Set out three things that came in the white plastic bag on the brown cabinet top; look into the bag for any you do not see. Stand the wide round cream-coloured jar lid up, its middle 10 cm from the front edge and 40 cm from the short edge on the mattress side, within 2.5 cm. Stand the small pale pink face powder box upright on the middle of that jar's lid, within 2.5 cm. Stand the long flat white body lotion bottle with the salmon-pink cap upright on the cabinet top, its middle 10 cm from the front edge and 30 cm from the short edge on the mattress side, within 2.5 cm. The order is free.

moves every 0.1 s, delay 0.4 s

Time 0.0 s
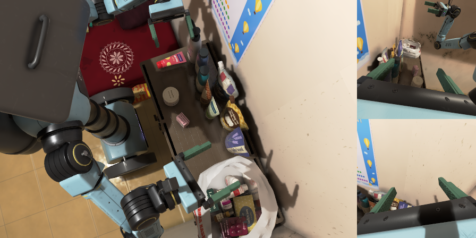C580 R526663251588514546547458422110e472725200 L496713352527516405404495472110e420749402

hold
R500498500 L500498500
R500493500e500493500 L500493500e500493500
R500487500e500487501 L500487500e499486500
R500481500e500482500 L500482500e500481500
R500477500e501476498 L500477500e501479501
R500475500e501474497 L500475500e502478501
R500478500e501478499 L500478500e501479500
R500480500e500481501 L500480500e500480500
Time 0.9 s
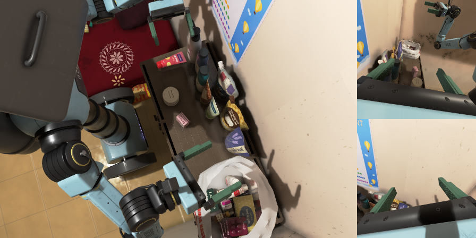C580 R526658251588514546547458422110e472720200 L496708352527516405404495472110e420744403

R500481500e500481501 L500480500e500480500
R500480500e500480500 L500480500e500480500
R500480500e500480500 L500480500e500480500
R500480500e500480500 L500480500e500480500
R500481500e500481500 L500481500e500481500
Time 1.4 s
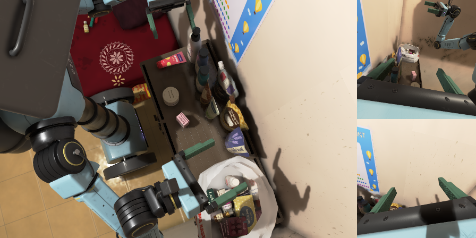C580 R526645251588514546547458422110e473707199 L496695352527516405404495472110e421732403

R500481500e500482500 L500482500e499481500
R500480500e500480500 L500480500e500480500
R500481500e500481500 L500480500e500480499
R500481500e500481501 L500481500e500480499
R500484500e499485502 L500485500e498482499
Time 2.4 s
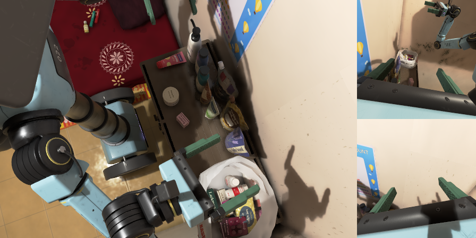C580 R526625251588514546547458422110e472688200 L496675352527516405404495472110e420711403

hold
hold
R500500502500499500500
R500501507499497499500
R499502514498494498500
R498503521498490498500e499503501
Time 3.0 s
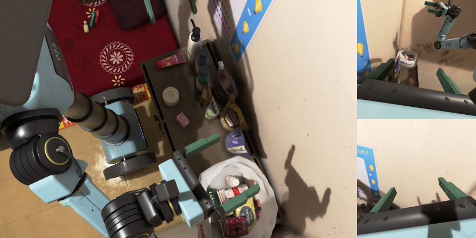C580 R525625251588514546547458422110e472687200 L496675352527516405404495472110e420711402

R497504528498487497500e498504501
R495505533498484496500e499506503
R491506538499482495500e500508505
R488506541501480494500e498509505
R484505543503478493500e497510505
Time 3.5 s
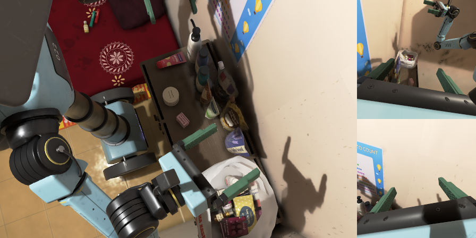C580 R525627261581513558556454431110e472688201 L496675352527516405404495472110e420711402

R481503543506477493500e497511507
R478502542509477493500e497512508
R476500540512477494500e497512508
R476497536516479495500e496513508
R479494529519482496500e495513509
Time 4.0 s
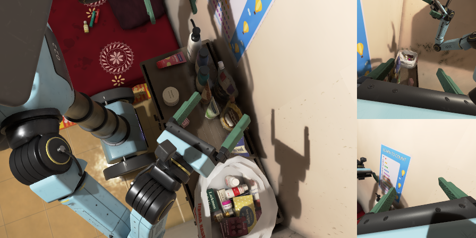C580 R517629283554502584573448455110e471693204 L496675352527516405404495472110e420711402

R483493523522485499500e494514510
R490493517524490502500e493515510
R499496512525495506500e492515510
R508501507524499510500e491515510
R518509504522504513500e490515510
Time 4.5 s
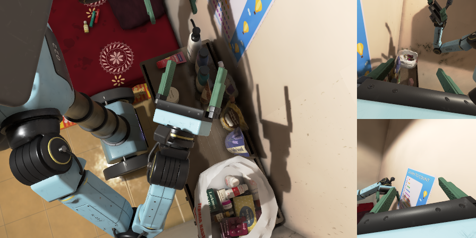C580 R506627301519470593582453468110e469700208 L496675352527516405404495472110e420711403

R526520504519509517500e490515511
R531533505514512522500e489514510
R532546506509514525500e488513509
R531560509503516527500e488512509
R525572511497516529500e488511508
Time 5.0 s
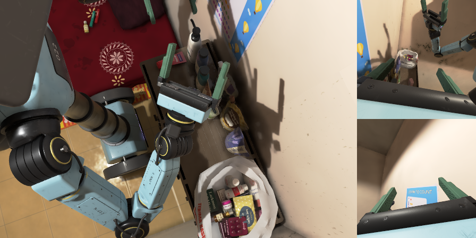C580 R512631306531438572587488452110e464708214 L496675352527516405404495472110e420711403

R516582513491514530500e488510507
R505588514486512529500e489509507
R494591514482509529500e489509507
R482591513479505528500e489508507
R472587510477502527500e489507506
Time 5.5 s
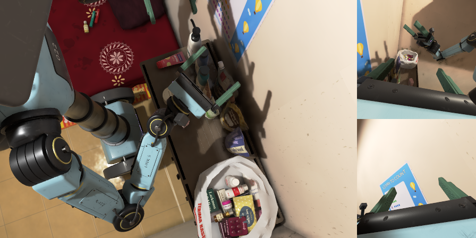C580 R527666311576465555564530430110e457715219 L496675352527516405404495472110e420711403

R464581507476500525500e490507506
R458573505476497522500e491506506
R455565502477494521500e491505505
R455554499480493518500
R457544498482493516500
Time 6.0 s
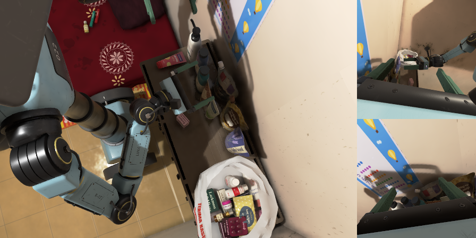C580 R516714318583528548542524413110e450720223 L496675352527516405404495472110e420711403

R461536496484493514500
R467528496487494511500e494504504
R474520496490495508500e493504504
R481513497493496506500
R489508498496497504500
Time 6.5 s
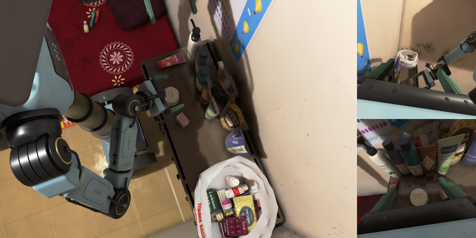C580 R492743317561569538548505413110e446722225 L496675352527516405404495472110e420711402

hold
R500500500
hold
hold
R506510502
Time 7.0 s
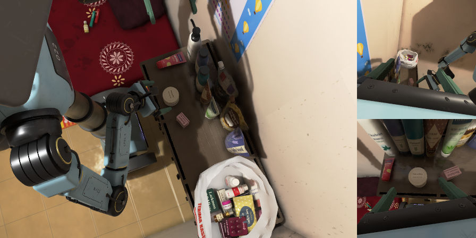C580 R483750316552579533554500416110e444723226 L496675352527516405404495472110e420711403

R512521505500500500496
R516529507
R519533509500500500489
R518531510
R516525509500500500493
R512518507
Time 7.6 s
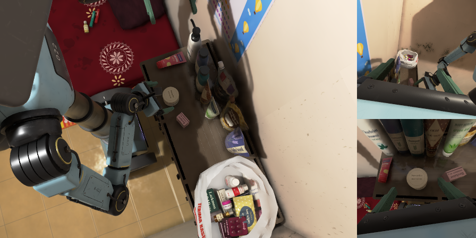C580 R487758318552579533554500416106e445723227 L496675352527516405404495472110e420711403

R509512505
R504507503
hold
hold
R500500500500500500460
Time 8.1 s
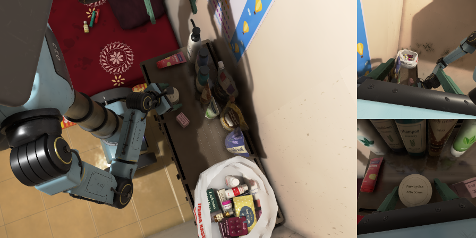C580 R495770322552579533554500416088e448724232 L496675352527516405404495472110e420711403

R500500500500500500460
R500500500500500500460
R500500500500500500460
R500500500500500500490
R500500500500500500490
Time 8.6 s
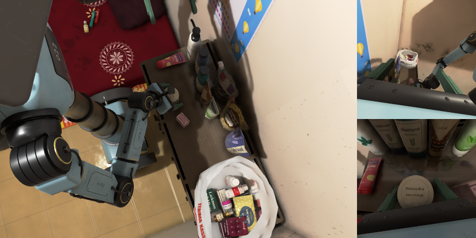C580 R495771323552579533554500416071e448724232 L496675352527516405404495472110e420711403

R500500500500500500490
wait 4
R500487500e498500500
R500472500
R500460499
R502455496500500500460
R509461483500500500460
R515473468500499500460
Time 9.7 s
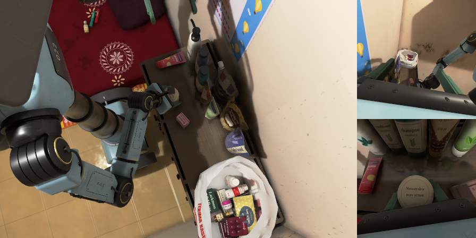C580 R495767323552579533554500416063e448724232 L496675352527516405404495472110e420711402

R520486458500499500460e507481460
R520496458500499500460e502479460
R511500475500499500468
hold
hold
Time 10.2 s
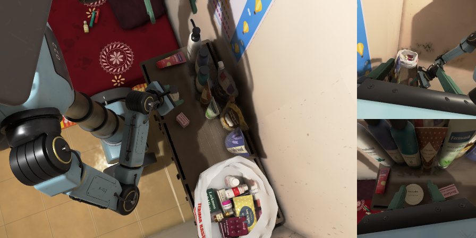C580 R500748313552579534554500416039e454717220 L496675352527516405404495472110e420711403

R491503505500501500520
R483507508500503500540
R479508510500504500539
R479508512500503500540
R479508512500503500532
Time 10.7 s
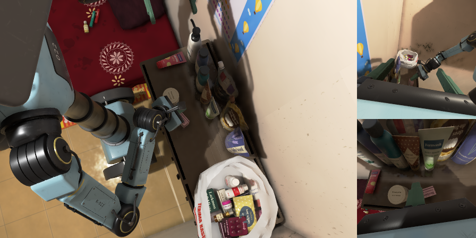C580 R504747304552579534555500417000e453714215 L496675352527516405404495472110e420711402

R480509511500504500538
R481511511499504500500
R484514513499503500500
R497520513500502500500
R510526512
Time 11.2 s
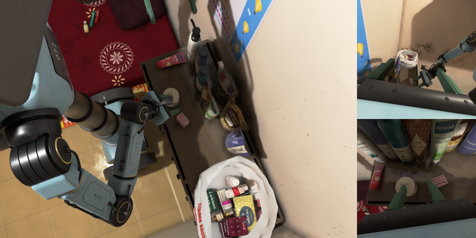C580 R492752310553579531550500413068e446721222 L496675352527516405404495472110e420711403

R518528510e502503512
R518526509
R514521508
R510515506
R506508503
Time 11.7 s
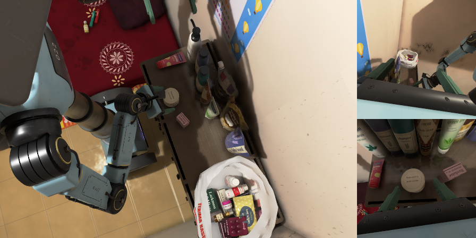C580 R491763317555579528546500411084e443724229 L496675352527516405404495472110e420711402

R502503500
hold
R500500500500500500460
R500500500500500500460
R500500500500500500460
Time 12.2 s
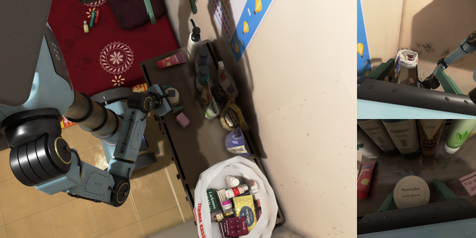C580 R497772320555579528546500411084e445725233 L496675352527516405404495472110e420711402

R500500500500500500460
R500500500500500500490
R500500500500500500490
R500500500500500500490
hold
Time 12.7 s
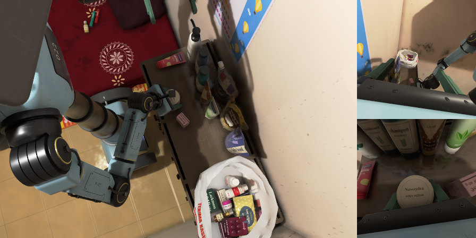C580 R497772320555579528546500411064e445725233 L496675352527516405404495472110e420711402

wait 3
R500487500
R500473500
R501461500
R502455497
R507460484500499500500e510493487
R514470471500497500500e510487473
R519484460500496500500
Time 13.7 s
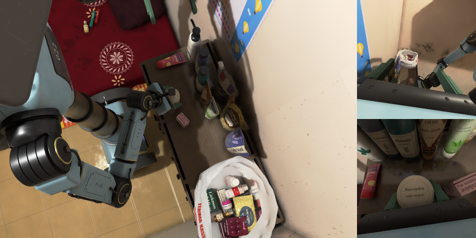C580 R496761320554579529546500411063e447724232 L496675352527516405404495472110e420711402

R521495455500496500500
R522499454500496500500
R522500454500496500500
R521500454500496499500e501464458
R520503457500496500500e499465464
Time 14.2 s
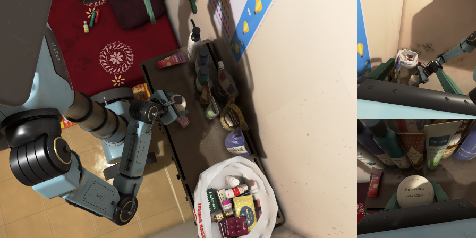C580 R504748303553579531551500414063e453715215 L496675352527516405404495472110e420711402

R516514466500497500500
R510524478
R504530490
R501531497
R499530500
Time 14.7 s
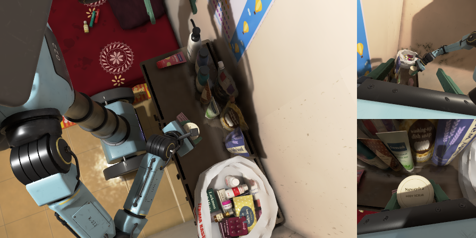C580 R515751280550579535557500418063e454697195 L496675352527516405404495472110e420711402

R499528500500499500500
R499522500
R499516500
R500508500
hold
